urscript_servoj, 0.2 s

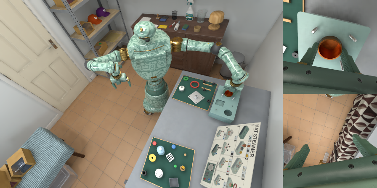R joints 127 54 -93 113 -111 128 -164, 408 -244 282, 0 0 -100, 0 100 0, 110. L joints 96 70 -91 66 124 -106 -5, 488 574 90, 0 0 -100, 56 83 0, 57. Torso joints 318. Base. Camera 1055 37 1072, -56 -14 -81, 4 98 -19
servoj([2.2217, 0.9395, -1.6215, 1.9724, -1.9405, 2.2333, -2.8676]) # right
rq_move(0) # right
servoj([1.6779, 1.2245, -1.5911, 1.1536, 2.1668, -1.8419, -0.0852]) # left
rq_move(123) # left
set_torso([0.318])
set_base([0.000, 0.000, 0.0000])

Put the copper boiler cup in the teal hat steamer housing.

servoj([1.6691, 1.2249, -1.5907, 1.1542, 2.1619, -1.8308, -0.0905]) # left
rq_move(100) # left
set_base([0.000, 0.000, 0.0001])
